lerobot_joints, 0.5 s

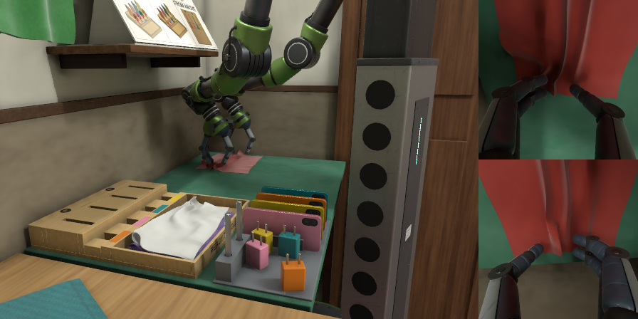R joints -11 22 52 -6 -113 -10, 499 -153 29, 0 0 -100, 94 34 0, 45, tips 0 -32 146, 12 30 147, -12 30 147. L joints -21 16 62 26 -108 42, 450 33 34, 0 0 -100, -94 -35 0, 34, tips 0 26 146, 12 -25 147, -12 -25 147. Torso joints 778. Base. Camera -388 947 350, 61 -75 -25, -78 -63 -1
{"right_j1.pos": -10.8, "right_j2.pos": 21.8, "right_j3.pos": 51.8, "right_j4.pos": -6.4, "right_j5.pos": -113.0, "right_j6.pos": -9.7, "right_grip.pos": 36, "right_thumb_x.pos": 0.0, "right_thumb_y.pos": -31.6, "right_thumb_z.pos": 145.8, "right_index_x.pos": 11.5, "right_index_y.pos": 30.4, "right_index_z.pos": 146.5, "right_middle_x.pos": -11.5, "right_middle_y.pos": 30.4, "right_middle_z.pos": 146.9, "left_j1.pos": -20.6, "left_j2.pos": 15.7, "left_j3.pos": 61.8, "left_j4.pos": 26.2, "left_j5.pos": -107.9, "left_j6.pos": 42.2, "left_grip.pos": 27, "left_thumb_x.pos": 0.0, "left_thumb_y.pos": 26.2, "left_thumb_z.pos": 145.6, "left_index_x.pos": 11.5, "left_index_y.pos": -24.8, "left_index_z.pos": 146.5, "left_middle_x.pos": -11.5, "left_middle_y.pos": -24.8, "left_middle_z.pos": 146.6, "t1.pos": 778.2, "forward.pos": 0.0, "left.pos": 0.0, "turn_left.pos": 0.0}

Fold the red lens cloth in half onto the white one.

{"right_j1.pos": -10.9, "right_j2.pos": 22.8, "right_j3.pos": 50.2, "right_j4.pos": -6.3, "right_j5.pos": -112.5, "right_j6.pos": -9.6, "right_grip.pos": 46, "right_thumb_x.pos": 0.0, "right_thumb_y.pos": -39.4, "right_thumb_z.pos": 145.8, "right_index_x.pos": 11.5, "right_index_y.pos": 38.2, "right_index_z.pos": 146.5, "right_middle_x.pos": -11.5, "right_middle_y.pos": 38.0, "right_middle_z.pos": 146.9, "left_j1.pos": -21.1, "left_j2.pos": 15.0, "left_j3.pos": 62.6, "left_j4.pos": 26.4, "left_j5.pos": -107.7, "left_j6.pos": 42.7, "left_grip.pos": 41, "left_thumb_x.pos": 0.0, "left_thumb_y.pos": 36.9, "left_thumb_z.pos": 145.6, "left_index_x.pos": 11.5, "left_index_y.pos": -36.0, "left_index_z.pos": 146.6, "left_middle_x.pos": -11.5, "left_middle_y.pos": -36.0, "left_middle_z.pos": 146.7, "t1.pos": 778.2, "forward.pos": -0.2, "left.pos": 0.1, "turn_left.pos": 0.0}
